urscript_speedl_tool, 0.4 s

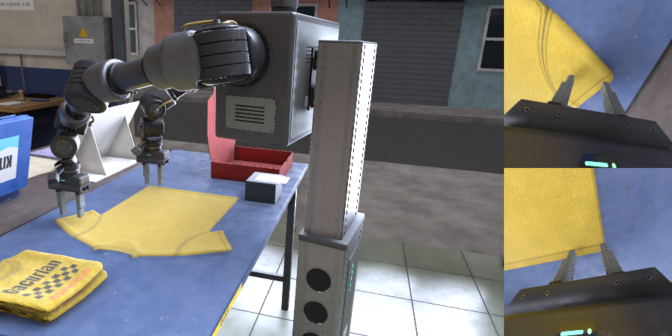R -351 499 1465, 0 100 0, -96 0 27, 44. L -525 499 1152, 0 100 -1, -96 0 27, 50. Base. Camera 1331, 1 28 96, 100 -4 0

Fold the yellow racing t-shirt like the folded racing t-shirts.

speedl(in_tool([-0.001, 0.000, 0.012, 0.01, 0.00, 0.01]), a=5) # right
rq_move(153) # right
speedl(in_tool([-0.002, 0.000, 0.014, 0.00, 0.00, 0.02]), a=5) # left
rq_move(139) # left
set_base([0.000, 0.000, 0.000])
